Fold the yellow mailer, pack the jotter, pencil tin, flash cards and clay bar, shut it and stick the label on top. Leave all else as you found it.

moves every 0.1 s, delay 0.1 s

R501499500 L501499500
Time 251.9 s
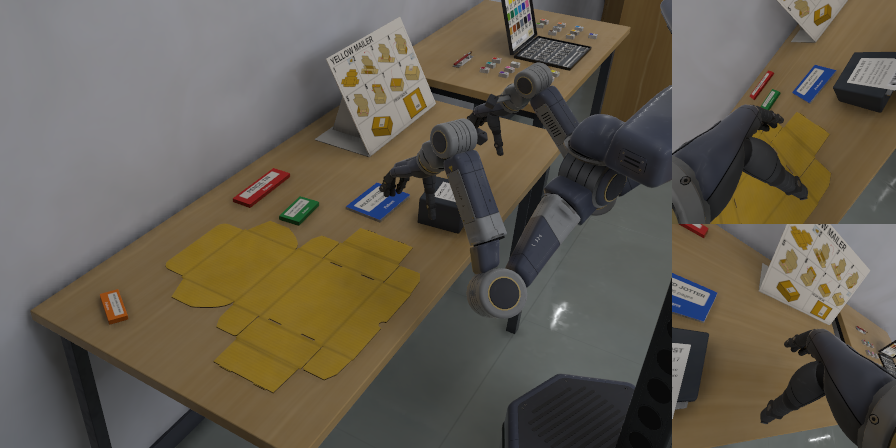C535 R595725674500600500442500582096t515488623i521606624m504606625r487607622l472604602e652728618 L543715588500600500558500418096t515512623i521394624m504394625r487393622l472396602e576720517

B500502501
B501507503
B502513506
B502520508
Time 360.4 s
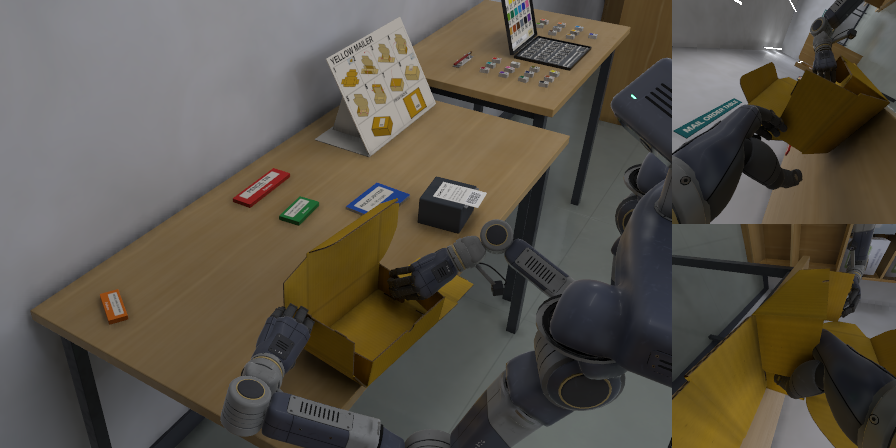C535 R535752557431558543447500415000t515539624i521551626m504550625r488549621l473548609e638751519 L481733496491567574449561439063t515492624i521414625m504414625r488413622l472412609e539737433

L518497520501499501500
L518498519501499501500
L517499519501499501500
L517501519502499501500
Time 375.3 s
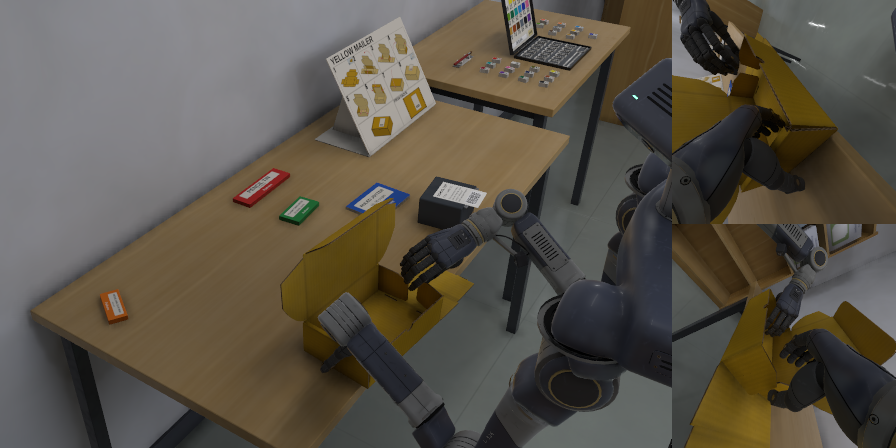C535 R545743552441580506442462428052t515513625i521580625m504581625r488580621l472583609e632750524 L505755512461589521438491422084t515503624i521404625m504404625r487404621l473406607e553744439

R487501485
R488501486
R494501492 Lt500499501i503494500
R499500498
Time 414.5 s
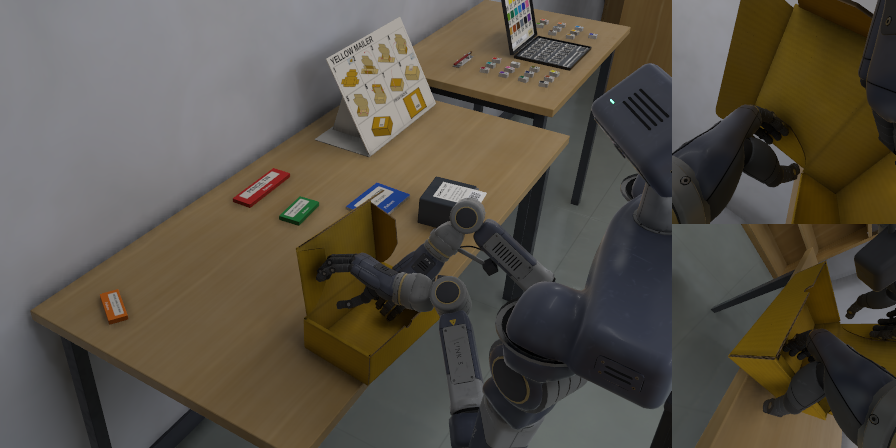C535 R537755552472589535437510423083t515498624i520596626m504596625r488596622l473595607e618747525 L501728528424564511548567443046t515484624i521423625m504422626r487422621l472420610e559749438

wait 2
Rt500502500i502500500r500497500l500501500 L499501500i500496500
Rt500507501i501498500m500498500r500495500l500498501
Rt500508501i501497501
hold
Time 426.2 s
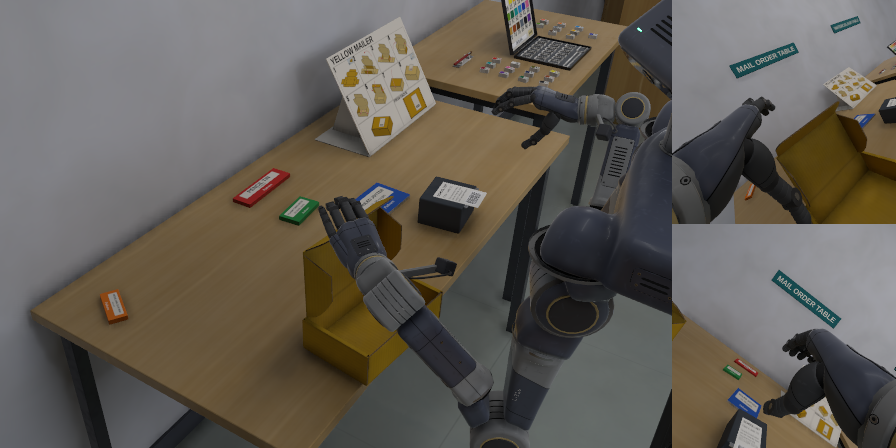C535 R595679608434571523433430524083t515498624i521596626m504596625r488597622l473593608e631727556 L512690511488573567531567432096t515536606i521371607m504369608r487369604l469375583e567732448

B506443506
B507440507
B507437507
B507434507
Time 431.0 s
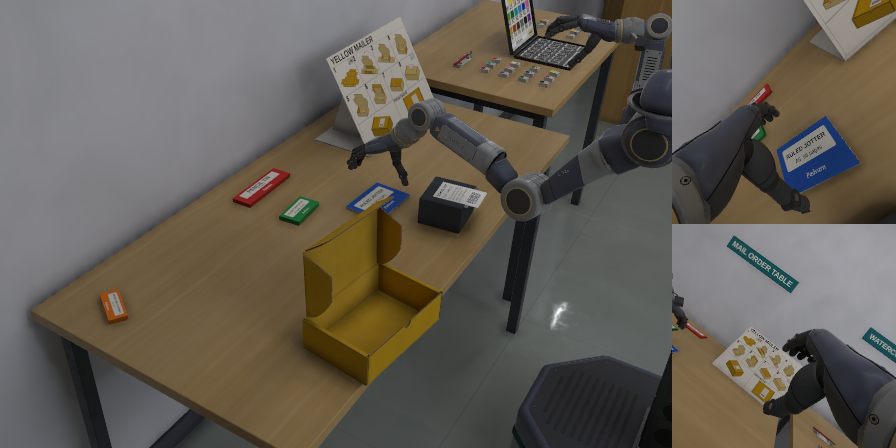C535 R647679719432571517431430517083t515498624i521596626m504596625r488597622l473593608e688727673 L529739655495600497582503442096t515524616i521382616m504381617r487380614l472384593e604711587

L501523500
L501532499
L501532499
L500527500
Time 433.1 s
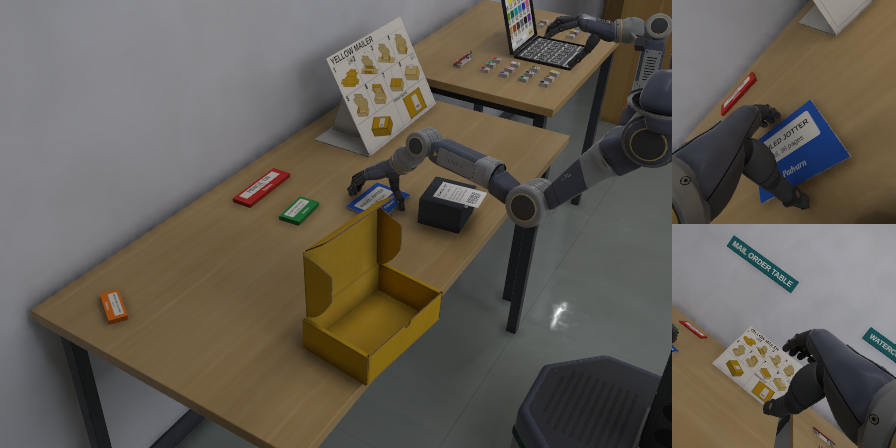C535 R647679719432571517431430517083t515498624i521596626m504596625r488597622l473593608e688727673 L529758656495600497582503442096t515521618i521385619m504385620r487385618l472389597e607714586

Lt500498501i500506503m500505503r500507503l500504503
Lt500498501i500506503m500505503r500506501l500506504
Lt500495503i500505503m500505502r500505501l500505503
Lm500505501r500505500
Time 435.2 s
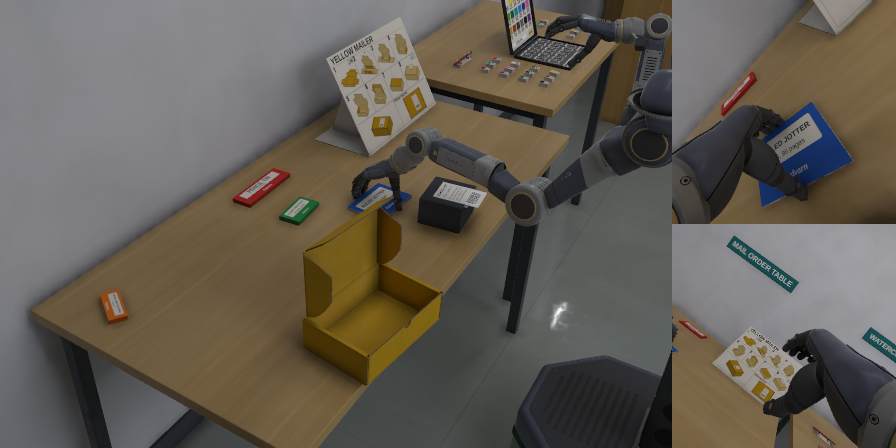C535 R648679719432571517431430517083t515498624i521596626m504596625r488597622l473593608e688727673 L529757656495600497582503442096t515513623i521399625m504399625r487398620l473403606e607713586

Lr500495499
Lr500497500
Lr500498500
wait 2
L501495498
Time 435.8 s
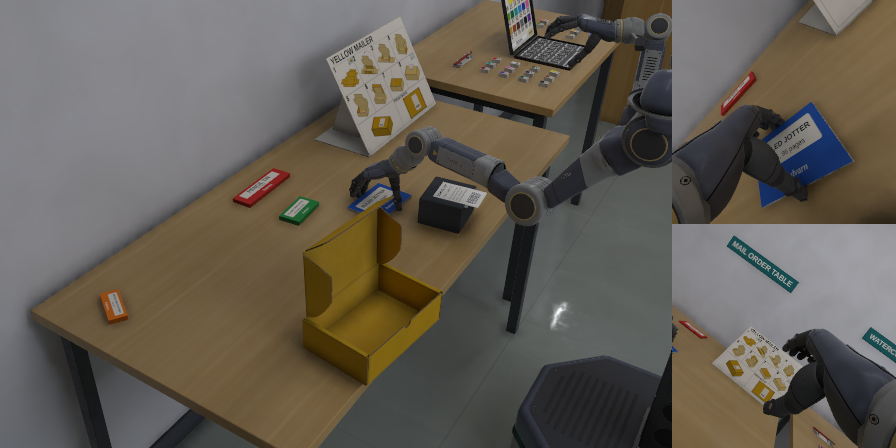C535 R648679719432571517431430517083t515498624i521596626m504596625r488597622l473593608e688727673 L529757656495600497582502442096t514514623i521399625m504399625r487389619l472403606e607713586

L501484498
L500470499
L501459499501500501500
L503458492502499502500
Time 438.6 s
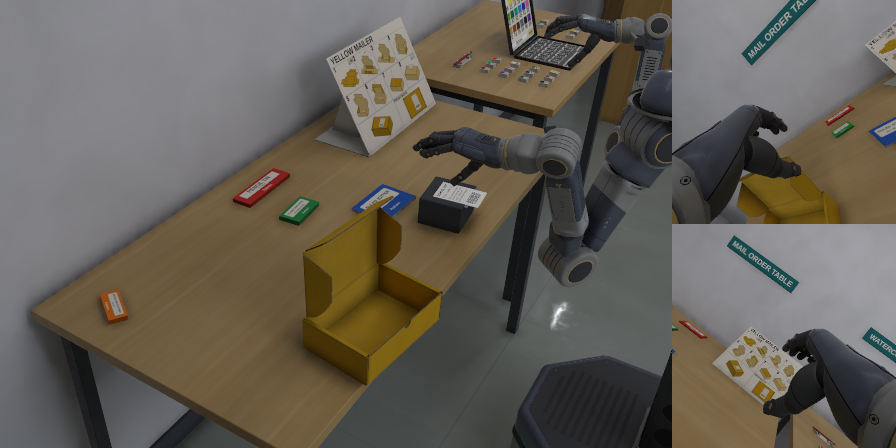C535 R647679719432571517431430517083t515498624i521596626m504596625r488597622l473593608e688727673 L555683568450581530568558456059t515485628i521413627m504409625r487387619l473402606e620727554

hold
Lt500510499i500495499m500493500r500501501
L501500499t500516498i500493499r500503501l499499499
Lt500524496i500487499m500487500r500496496l499494497
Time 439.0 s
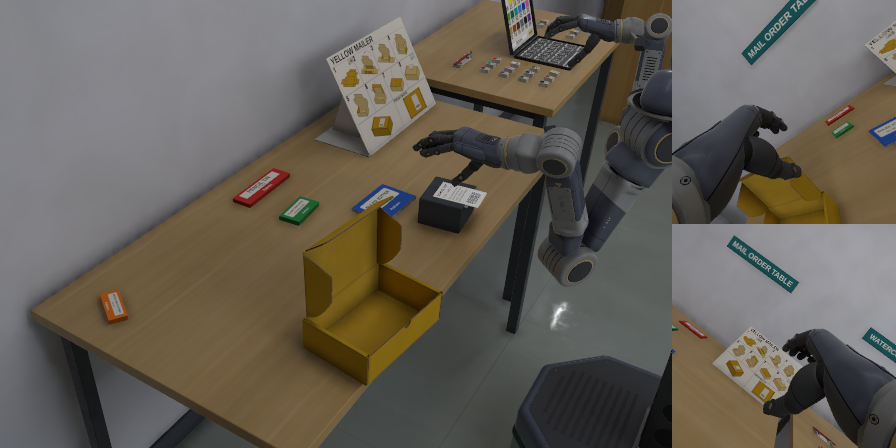C535 R647679719432571517431430517083t515498624i521596626m504596625r488597622l473593608e688727673 L555683568450581529569558456067t515490627i521410627m504405625r487387619l473403606e620727554

Lt500527492i500478493m500483496r500486488l499488493
Lt501527489i500475489m500477490r500481485l499479485
Lt500526485i500475485m500479487l498480484
Lt500517488i500485490
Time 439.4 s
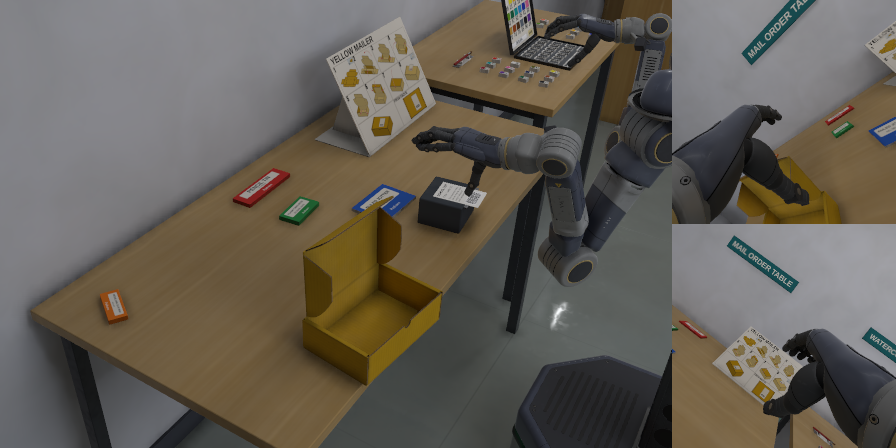C535 R647679719432571517431430517083t515498624i521596626m504596625r488597622l473593608e688727673 L555683568450581529569558456096t516522618i521384618m504383619r487372607l472389597e620727554

Lt499510491i500490491m500493494
Lm500494495l499496495
Ll499496495
Lt500501499
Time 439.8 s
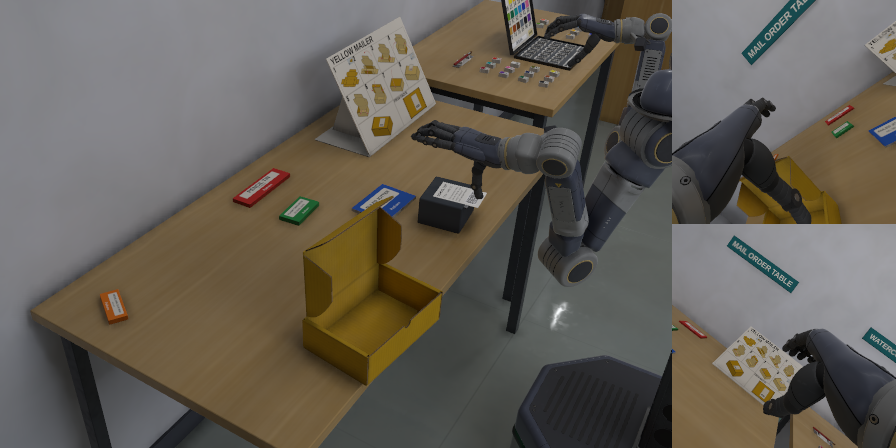C535 R647679719432571517431430517083t515498624i521596626m504596625r488597622l473593608e688727673 L555683568450581529569558456096t515536607i521371608m504371609r487369604l470378587e620727554

L499503505499500499500t500495505i500506505m500507506r500506506l501505506
L494512521497500497500t500490508i500507506m500507506r500507506l501503504
L490521535496500495500t500494504i500502501m500501500
L489524541496500494500t500499501i500503503m500504503r500505503l501503503
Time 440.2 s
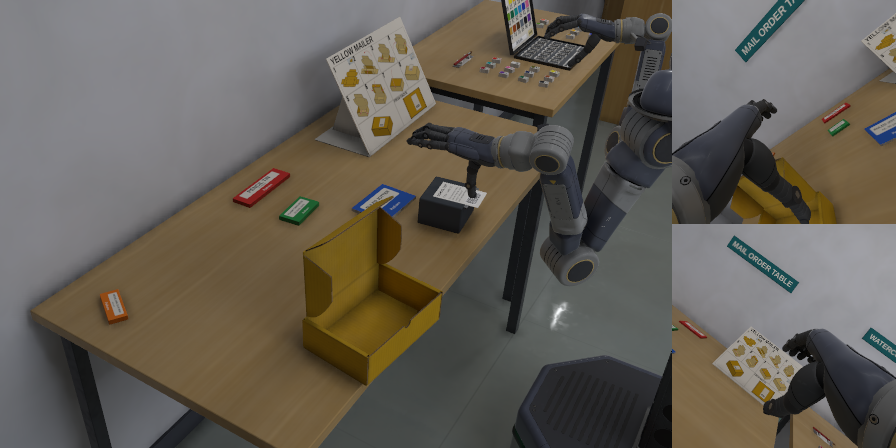C535 R647679719432571517431430517083t515498624i521596626m504596625r488597622l473593608e688727673 L553687574453584527571555455096t515530612i521376612m504376613r487374609l471381591e621728556

L489525541496500494500t500500501i500504503m500505504r500505504
L489524541495501494500t500499501i500504503m500504504
L489524540495501494500t500497502i500504503m500503503r500503502
L489524540496500495500t500497501
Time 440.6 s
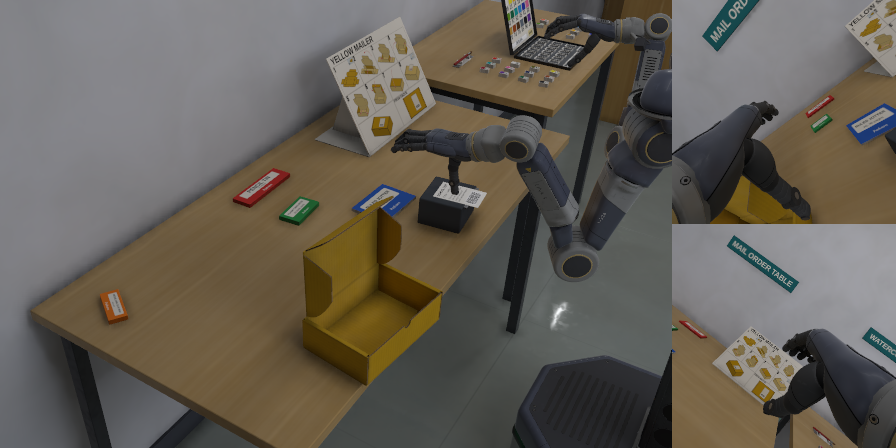C535 R647679719432571517431430517083t515498624i521596626m504596625r488597622l473593608e688727673 L548698593462590521575544451096t515529614i521379614m504379616r487380613l472384593e624729560

L489525541496500495500t500497502i500499500m500501501
L489524541496501494500t500493503i500504502m500504501
L488524540496501494500t500499501i500501501m500501500
L488524540495500494500
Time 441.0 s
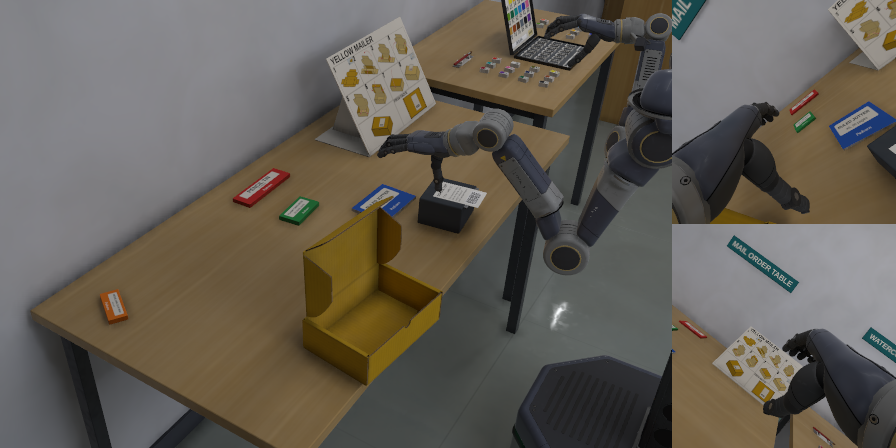C535 R647679719432571517431430517083t515498624i521596626m504596625r488597622l473593608e688727673 L541711613472595514579531447096t515522617i521383617m504382618r487381614l472384594e621727566

L489524540495500494500
L489524541496501495500e484491512
L489524540496501495500
L488524539496500495500
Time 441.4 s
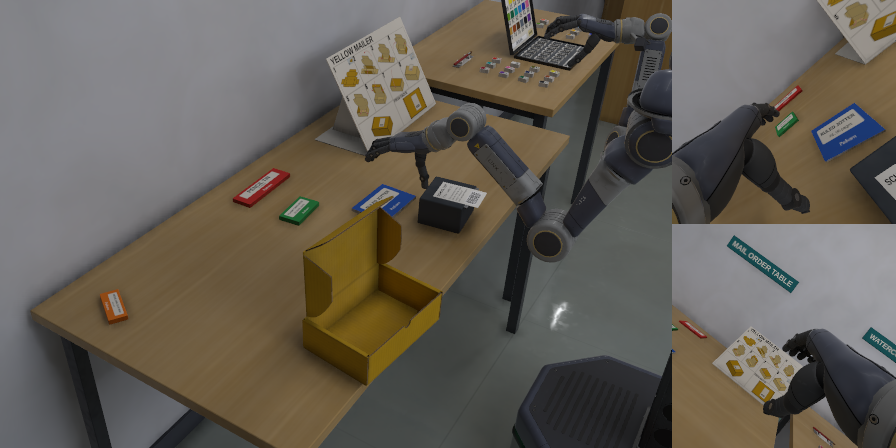C535 R647679719432571517431430517083t515498624i521596626m504596625r488597622l473593608e688727673 L537721629480598508581521445096t515524616i521382617m504381618r487381614l472384594e616725570

L489523538496500494500
L489522537496500494500
L489522537497501495500
L489522537497501495500
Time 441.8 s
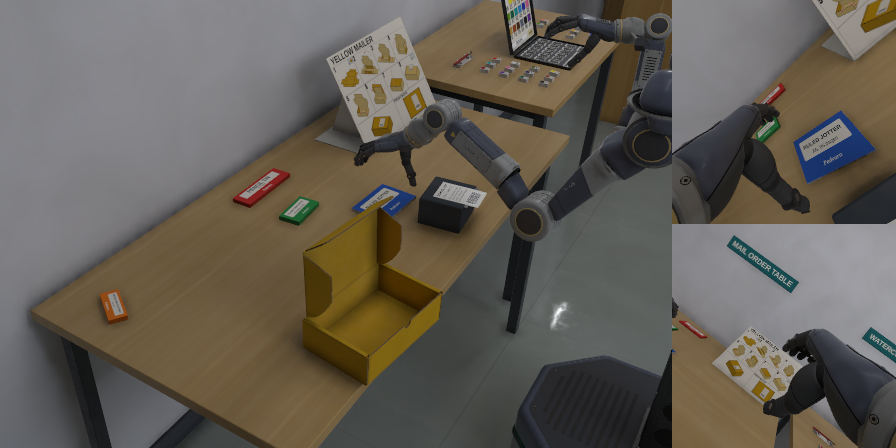C535 R647679719432571517431430517083t515498624i521596626m504596625r488597622l473593608e688727674 L532732646489599501582509443096t515524616i521382617m504381618r487381614l472384594e608718579

L491519532497500496500
L495510517499500498500
L499502503
hold
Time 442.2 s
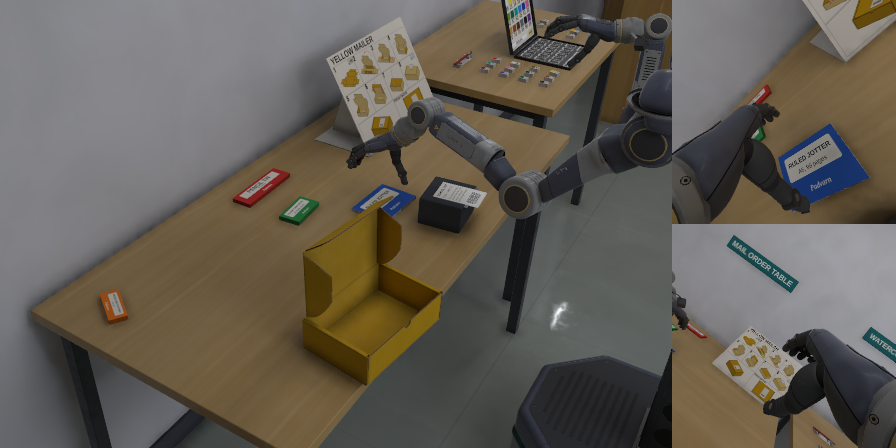C535 R647679719432571517431430517083t515498624i521596626m504596625r488597622l473593608e688727674 L528739657495600497582503443096t515524616i521382617m504381618r487381614l472384594e603710587

hold
L500499499500500500500
L500500499
L505510496
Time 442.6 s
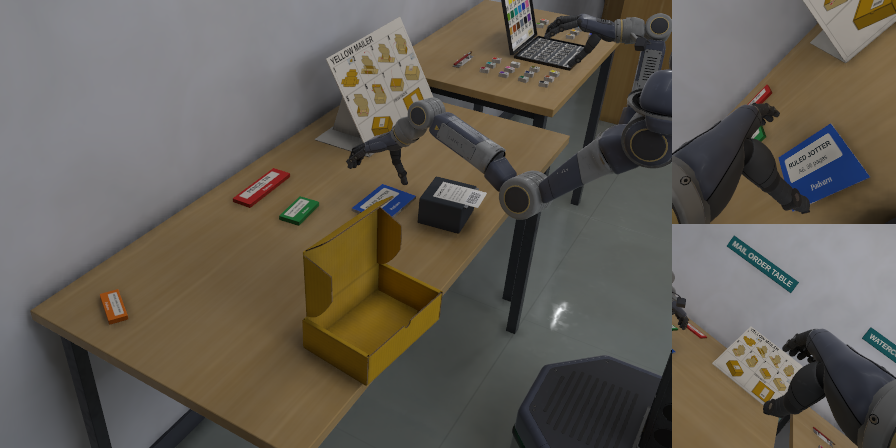C535 R647679719432571517431430517083t515498624i521596626m504596625r488597622l473593608e688727674 L528739657494600497582503443096t515524616i521382617m504381618r487381614l472384594e603710587

L510524492
L510532491
L507532494
L503527497500499500500
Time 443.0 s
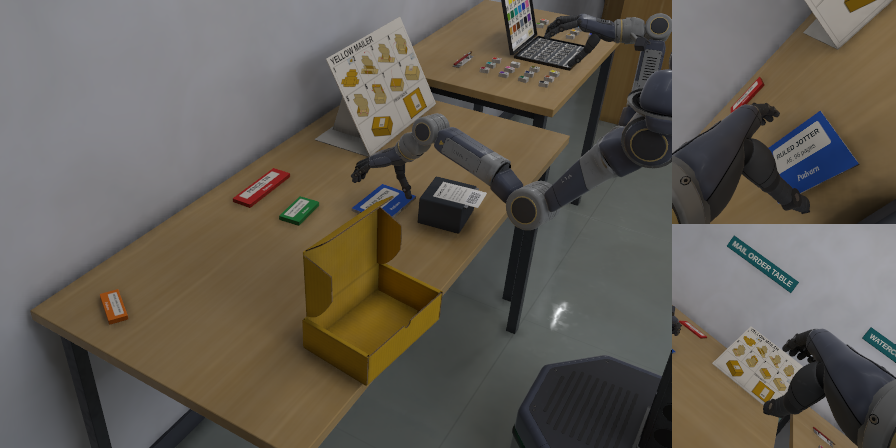C535 R647679719432571517431430517083t515498624i521596626m504596625r488597622l473593608e688727674 L532750654494600497582503443096t515524616i521382617m504381618r487381614l472384594e607715584

L501520499
L501512499
hold
hold
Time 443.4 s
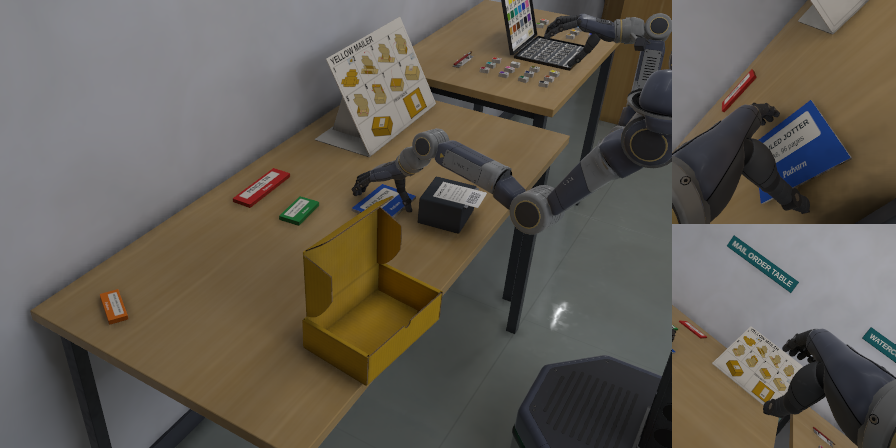C535 R647679719432571517431430517083t515498624i521596626m504596625r488597622l473593608e688727674 L532758654495600497582503443096t515524616i521382617m504381618r487381614l472384594e609717583

Lt500499500i500503502m500501501r500500501l500502501
Lt500496503i500506504m500505504r500504503l500505504
Li500506504
Lt500496502i500507504m500505503r500505503l500504504
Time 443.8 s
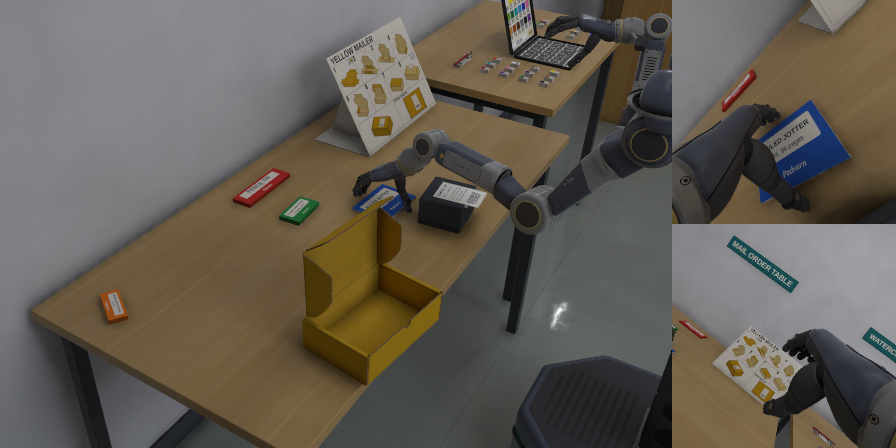C535 R647679719432571517431430517083t515498624i521596626m504596625r488597622l473593608e688727674 L532758654494600497582503443096t515522618i521386620m504384620r487383615l472388596e609717583

Lt500497501i500507504m500506503r500505503l500505504
Li500507503m500506503
Lt500498501i500506503m500505503r500505503l500508505
Lt500497502i500502501m500505502r500504503
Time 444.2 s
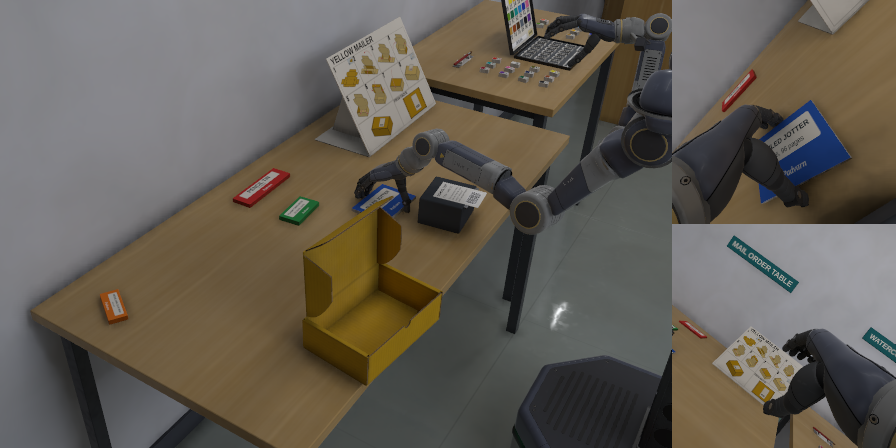C535 R647679719432571517431430517083t515498624i521596626m504596625r488597622l473593608e688727674 L532757654494600497582503443096t515519619i521394624m504391624r487388619l472393601e609717583

Lt500496503i500498500m500505501r500505502
Lt500495503m500505500r500506501
Lt500493503m500505500r500506500
Lt500497501m500499500r500506500
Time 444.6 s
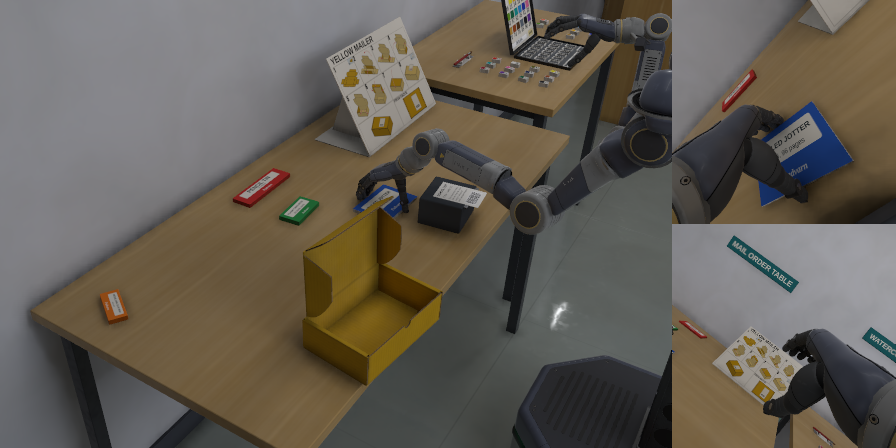C535 R647679719432571517431430517083t515498624i521596626m504596625r488597622l473593608e688727674 L532757654494600497582503443096t515515622i521394624m504396625r488395621l472399604e609717583

Lt500491502i500504501m500502500l500502501
Lt500483505i500509503m500505501
Lt501475505i500512503m500509501
L501502499
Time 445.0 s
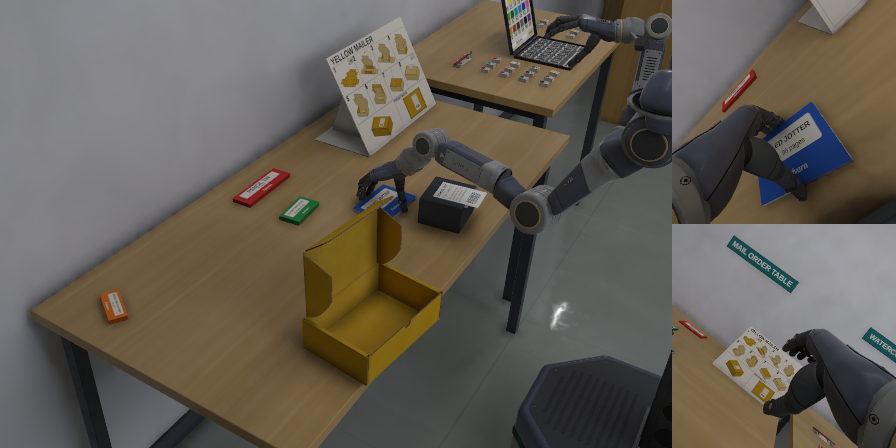C535 R647679719432571517431430517083t515498624i521596626m504596625r488597622l473593608e688727674 L532757654494600497582503443096t514512622i521397625m504396625r488400621l472400605e609717583

L500504499t501474505i500513503m500511500r500503500l500502501
L500505499i500514503
Ll500502501
hold
hold
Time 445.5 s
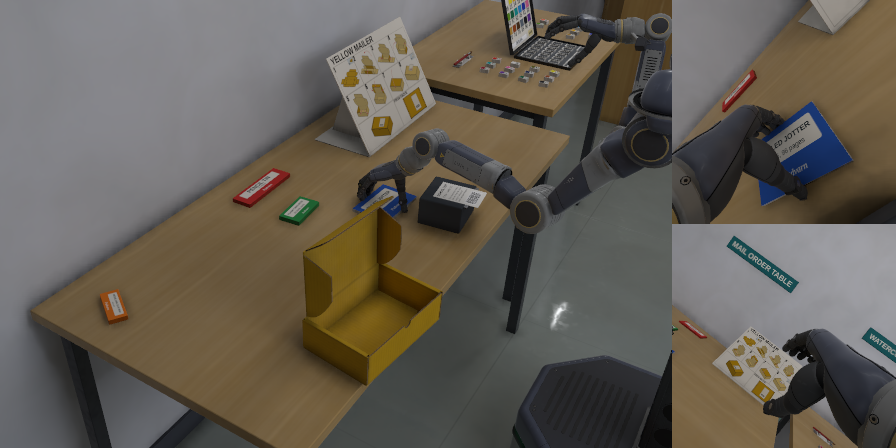C535 R648679719432571517431430517083t515498624i521596626m504596625r488597622l473593608e688727673 L532757654494600497582503443096t514513623i521398625m504398625r488402621l472403606e609717583

Lt501473505i499512503r500497500l500498499
Lr500491498l499493496
Lr500490498
Li500512503r499490497l498493496
Lr499496499l498494496
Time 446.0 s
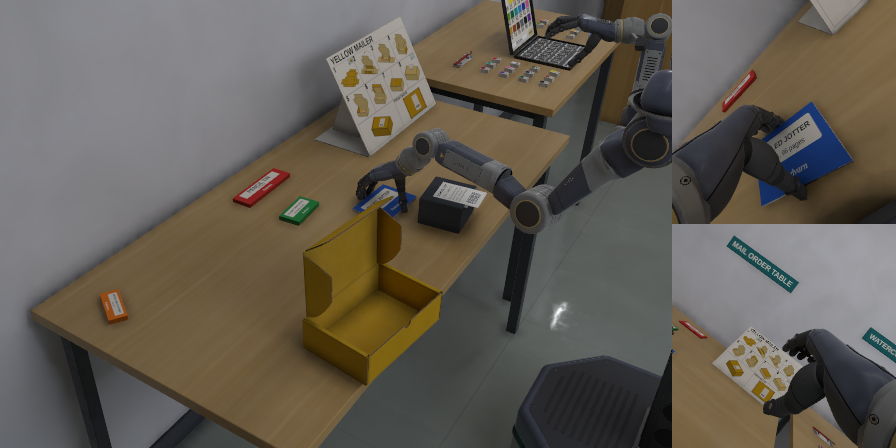C535 R648679719432571517431430517083t515498624i521596626m504596625r488597622l473593608e688727673 L532757654494600497582503443096t514513623i520398625m504398625r487394620l472397603e609717583

Lr500498500
hold
Lr500499501l500500501
hold
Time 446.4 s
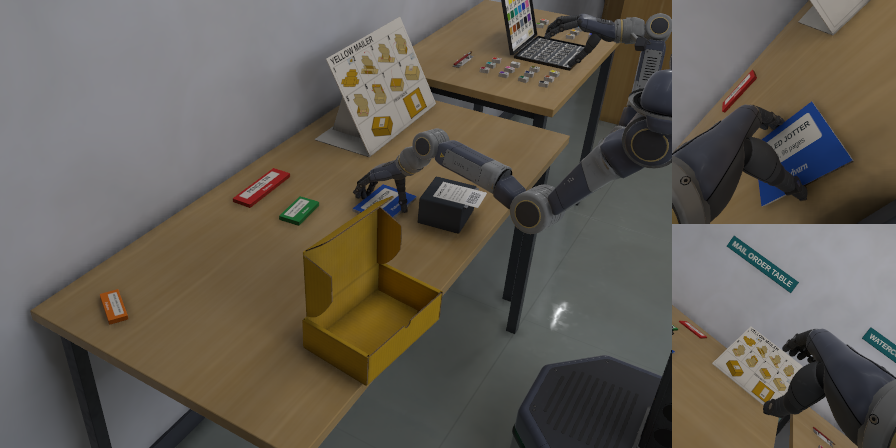C535 R648679719432571517431430517083t515498624i521596626m504596625r488597622l473593608e688727674 L532757654494600497582503443096t514513623i521398625m504398625r487389619l470391599e609717583

hold
L501502498
L501499498
L501497499
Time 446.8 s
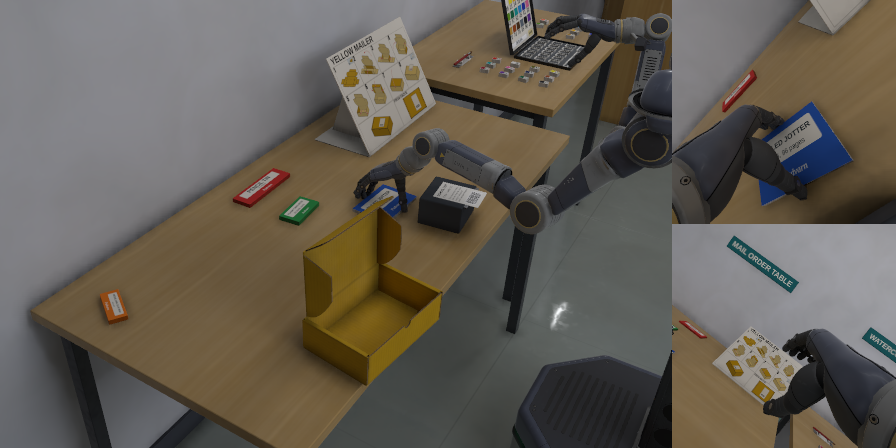C535 R647679719432571517431430517083t515498624i521596626m504596625r488597622l473593608e688727674 L532757654494600497582503443096t514512623i521398625m504398625r487389620l470392600e609717583

L501494499
L501490499
L501489498t500481503i500507502r500498500l499497498
L500486499t500493500i500503500
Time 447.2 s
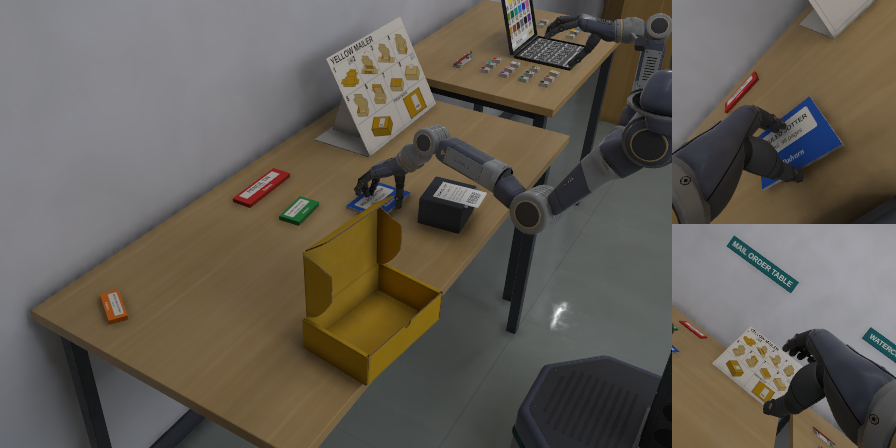C535 R648679719432571517431430517083t515498624i521596626m504596625r488597622l473593608e688727674 L532754654494600497582503443067t515489628i521408628m504407625r487389620l470392600e609717583

L500486500t500498500
L500491499
hold
Lr500499500
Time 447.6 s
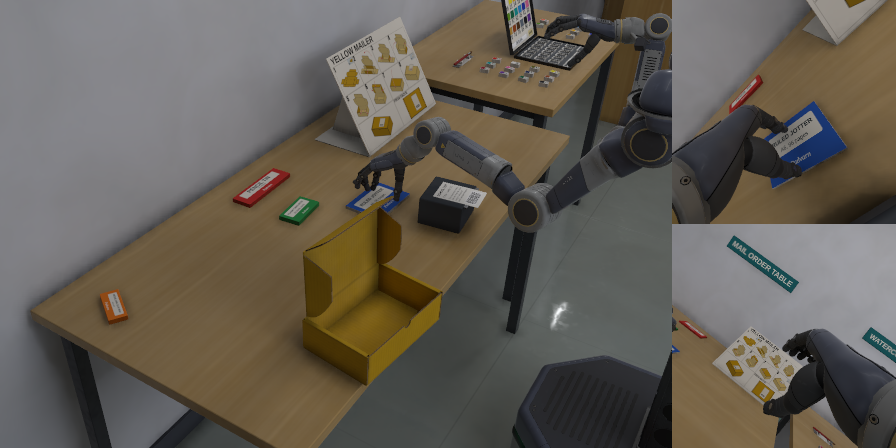C535 R647679719432571517431430517083t515498624i521596626m504596625r488597622l473593608e688727674 L532750654494600497582503443060t515486628i520414629m504407625r487387619l469389598e608716584

hold
Lt500523496m500496500r501507502l502504503
Lt502525496l502505503
Lt502525495m500496500r500507502l502505503
Lt500522493r500505501l501504502
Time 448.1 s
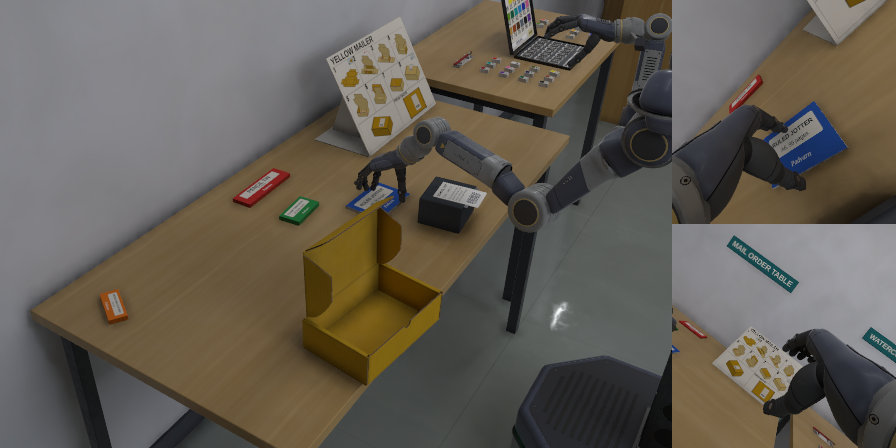C535 R647679719432571517431430517083t515498624i521596626m504596625r488597622l473593608e688727674 L532750654494600497582503443083t516507625i520414629m504404625r488393621l471394601e608716584

Lt499516493l501503502
Lr500503500l501503502
Lr500503500l501503502
Lr500503500l500502501
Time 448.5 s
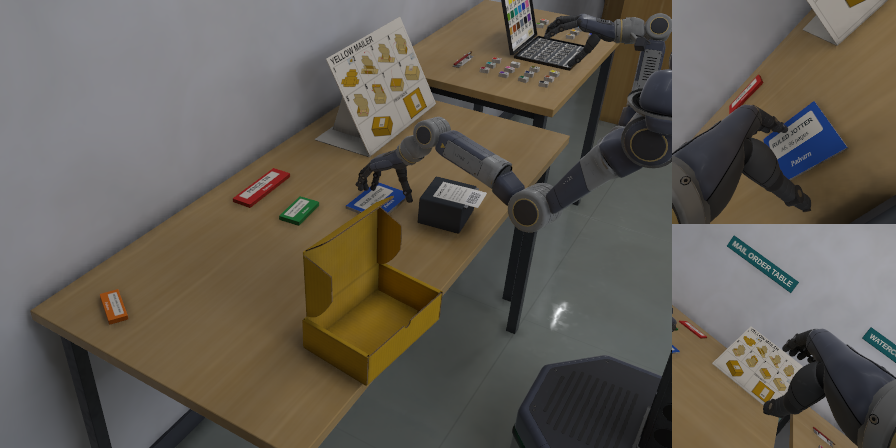C535 R647679719432571517431430517083t515498624i521596626m504596625r488597622l473593608e688727674 L532750654494600497582503443096t516525618i520414629m504403625r487397622l472398603e608716584

Lt500501500r500503500
hold
hold
Lt501505497m500497500
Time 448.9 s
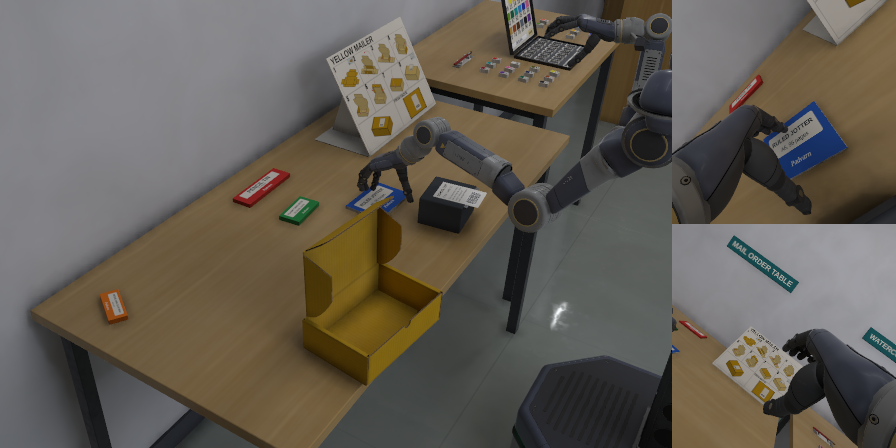C535 R647679719432571517431430517083t515498624i521596626m504596625r488597622l473593608e688727674 L532750654494600497582503443096t516525618i520414629m504403625r487400622l472401605e608716584

hold
Lm500498500
hold
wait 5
Lt500501500i500495500m500504500r500504500l500504502
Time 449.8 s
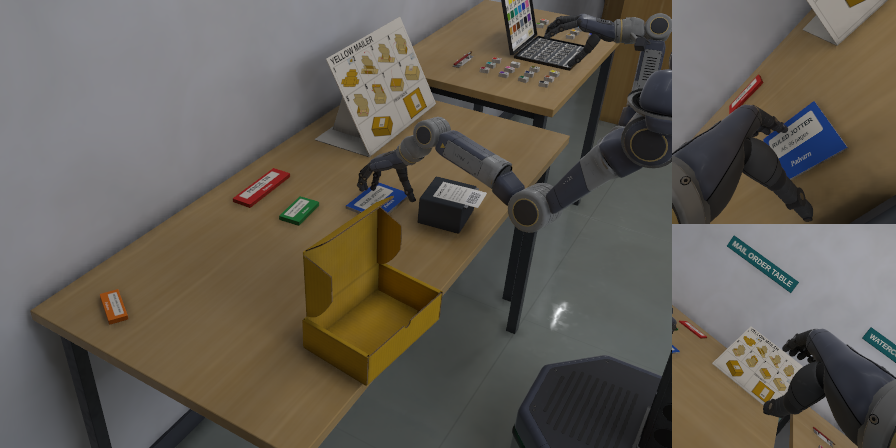C535 R647679719432571517431430517083t515498624i521596626m504596625r488597622l473593608e688727674 L532750654494600497582503443096t517531614i520414629m504400625r487401622l472401605e608716584

hold
Li500493499r500504500
Li500490498
Li500490498r500502500
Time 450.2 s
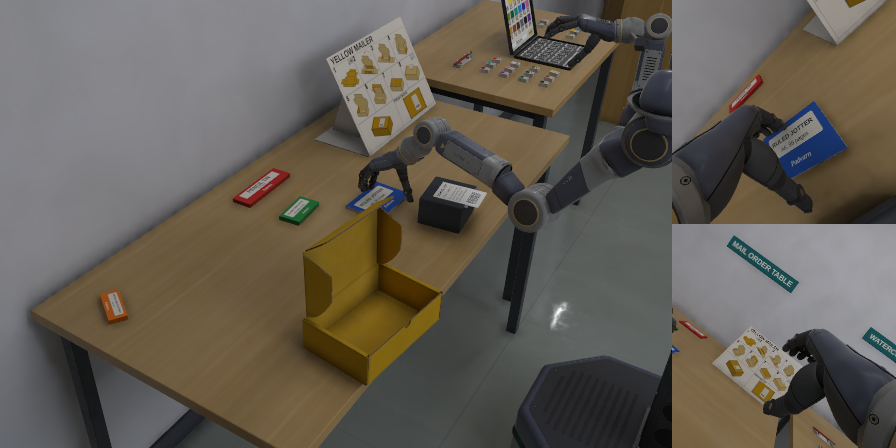C535 R647679719432571517431430517083t515498624i521596626m504596625r488597622l473593608e688727674 L532750654494600497582503443096t518525618i520405627m504404625r487405622l472405607e608716584

Li500491498
Li501493498
hold
hold
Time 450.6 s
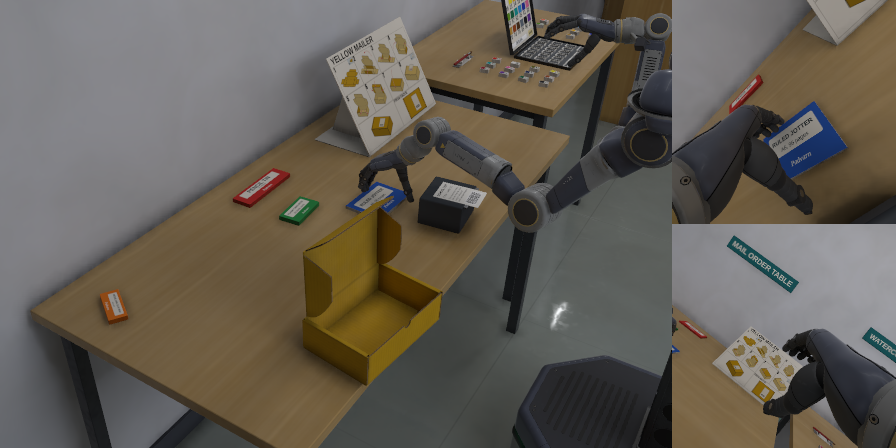C535 R647679719432571517431430517083t515498624i521596626m504596625r488597622l473593608e688727674 L532750654494600497582503443096t518526617i521396625m504404625r488406622l472405607e608716584

Li500497499
hold
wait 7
L494500505502500501500t498491504i500495497m500483497r500481496l500488493
L488502510503500502500t497497500i500487492m500477492r500476493l499478485
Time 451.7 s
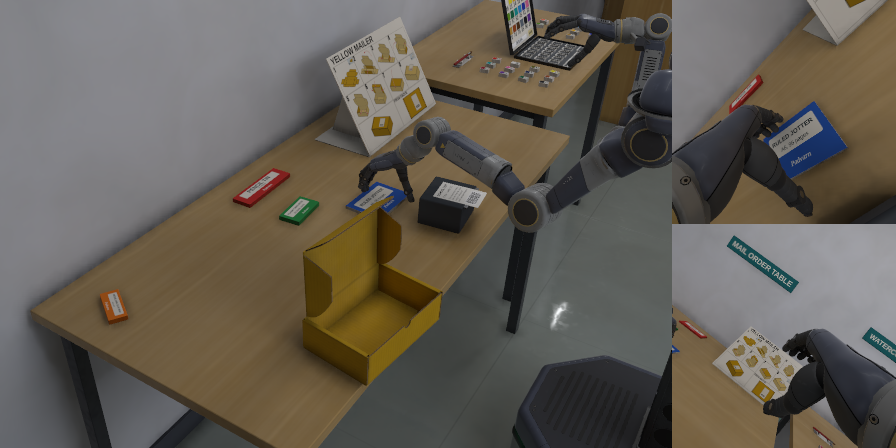C535 R647679719432571517431430517083t515498624i521596626m504596625r488597622l473593608e688727674 L532750654494600497582503443096t517527617i521392623m504403625r488406622l472404607e608716584

L486502511503501503500t499505495i500481487m500472485r500471486l498476482
L487502510503501503500t499511490
L492501506502500502500t501509492i500491491r500489492
Lt499504496l499496495
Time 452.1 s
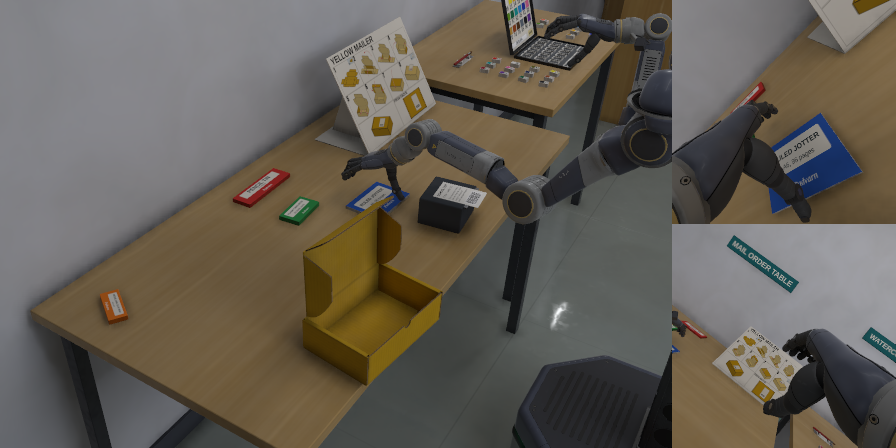C535 R647679719432571517431430517083t515498624i521596626m504596625r488597622l473593608e688727674 L525751659491600502582509443096t515532611i521375612m504373611r487374609l471380589e605712586

Lt498501498
Lt499500499
Li502503504m500503504r498503504l494501501
L500499499t501500500i501503503r499503504l497507507
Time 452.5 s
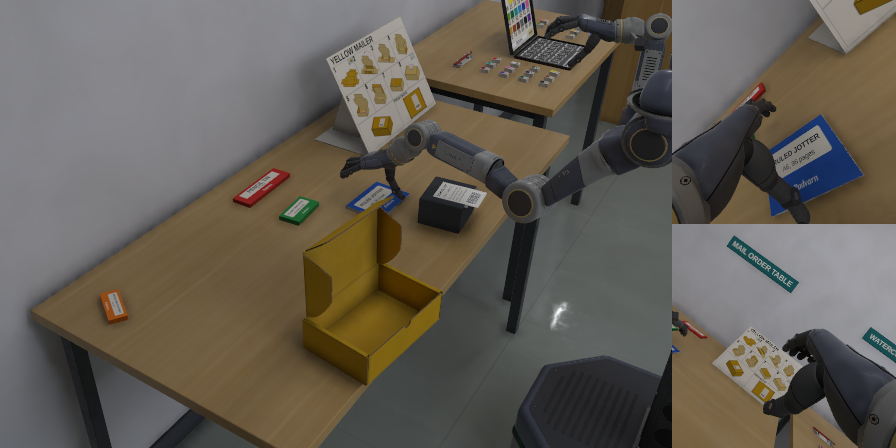C535 R647679719432571517431430517083t515498624i521596626m504596625r488597622l473593608e688727674 L525751659490600502582509443096t514534608i521373609m504372610r487371607l470379588e605712587

Li501504504m500505504r499509505l499506506
Li500507504m500506503r500509505l501506505
Li500507504m500507503r500509504l501506505
Li500507504m500506503r500509504l501506504
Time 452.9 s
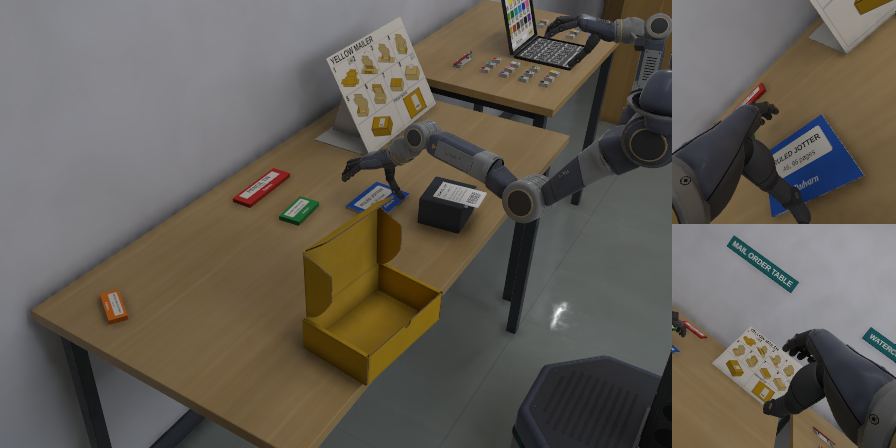C535 R647679719432571517431430517083t515498624i521596626m504596625r488597622l473593608e688727674 L525751659490600502582509443096t515534608i522379615m504379616r486381613l469389598e605712587

Li500506503m500506503r500509503l501506504
Li499506503m500506503r501509503
Li499506503m500506503r501509503
Li499506503m500506503r501508502l501504502
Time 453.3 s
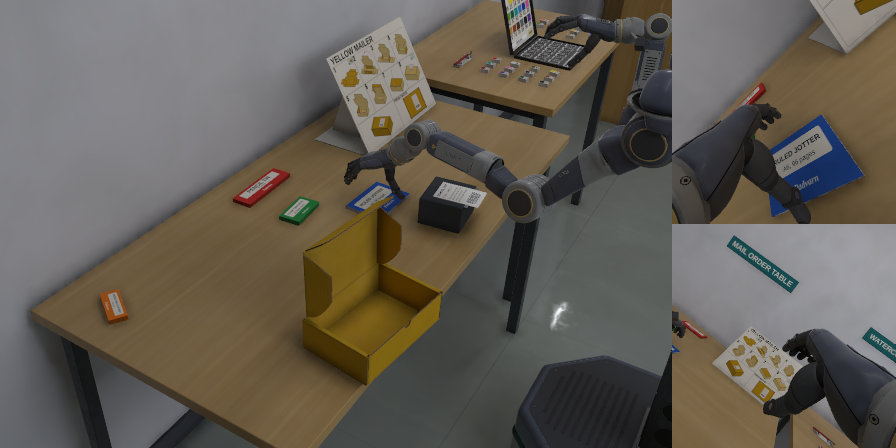C535 R647679719432571517431430517083t515498624i521596626m504596625r488597622l473593608e688727674 L525751659490599502582509443096t515534608i522387619m504386619r487392618l470396602e605712587

Li500506503m500506503r500508502l501505503
Li500507502m500507502r500507502l501504502
Li500508502m500507502r500506502l501503502
Lt493499502i500507502m500507502r500505502l501503502
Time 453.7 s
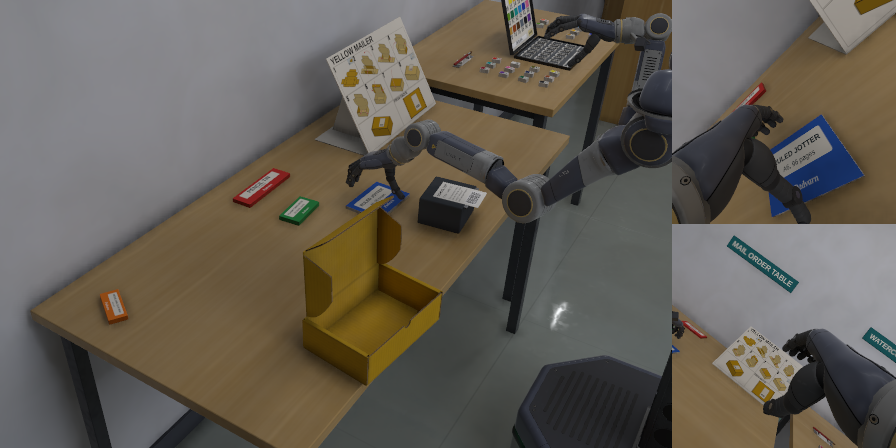C535 R647679719432571517431430517083t515498624i521596626m504596625r488597622l473593608e688727674 L525751659490599502582509443096t515534608i521395623m504395623r487402620l471401605e605712587

Lt489491507i500505502m500507502l501504502
Lt489484510i500505502m500506502
Lt488481508m500504501
Lt492485505
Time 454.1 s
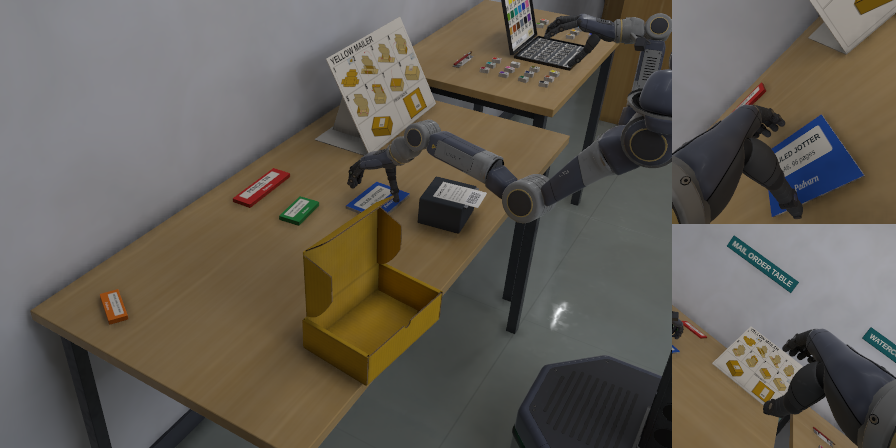C535 R647679719432571517431430517083t515498624i521596626m504596625r488597622l473593608e688727674 L525751659490600502582509443096t503523617i521403625m504403625r487406622l472405607e605712587

Lt496490503
hold
hold
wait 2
Lt511510499
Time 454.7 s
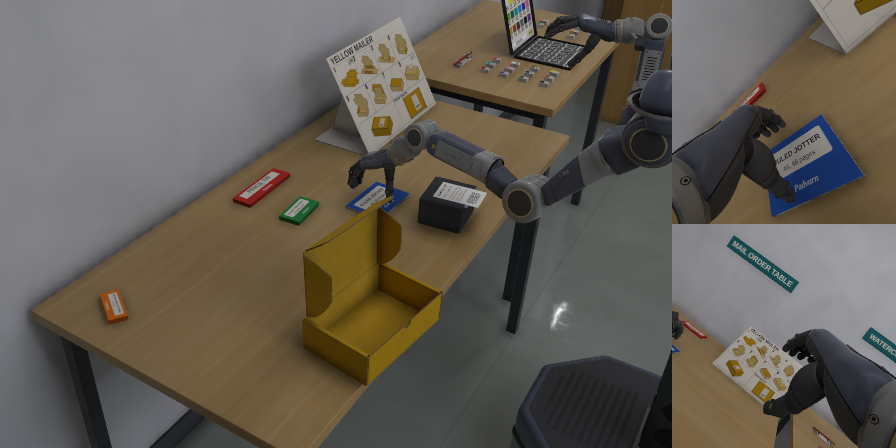C535 R647679719432571517431430517083t515498624i521596626m504596625r488597622l473593608e688727674 L525751659490600502582509443091t497510621i521404625m504404625r487406622l472405607e605712587

Lt510517495
Lt510516495
Lt510511496
Lt511506498
